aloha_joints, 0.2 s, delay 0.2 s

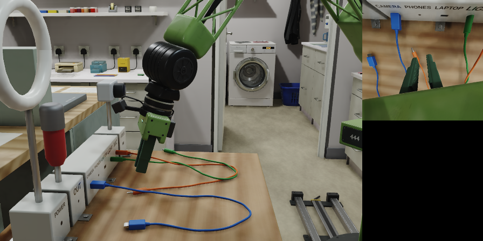R joints -1 43 97 -13 24 28, 967 -1 45, 28 -8 -96, -27 -96 1, 19. Torso joints 550. Camera 1234 729 369, -44 -86 -26, -89 45 -1
[-0.022, 0.758, 1.687, -0.225, 0.421, 0.485, 0.19, 0.550]

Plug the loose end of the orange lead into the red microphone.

[-0.043, 0.769, 1.686, -0.211, 0.406, 0.455, 0.19, 0.550]
